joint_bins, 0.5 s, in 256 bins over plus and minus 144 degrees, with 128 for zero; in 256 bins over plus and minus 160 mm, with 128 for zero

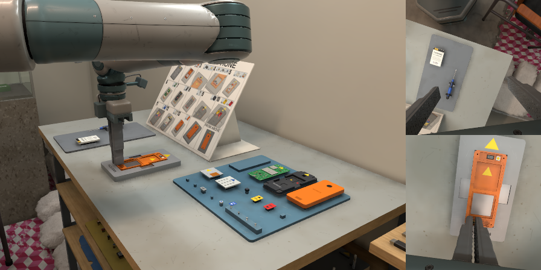R joints 90 44 -105 129 -100 78 -66, 458 -187 32, 0 0 -100, -46 -89 0, 5. L joints 110 34 -98 97 107 -91 62, 612 167 259, 0 0 -100, 0 100 0, 128. Torso joints 712. Base. Camera -183 -811 402, 82 47 -33, 50 -87 0

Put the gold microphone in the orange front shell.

128 128 128 128 128 128 128 1 128 128 128 128 128 128 128 255 128 128 128 128
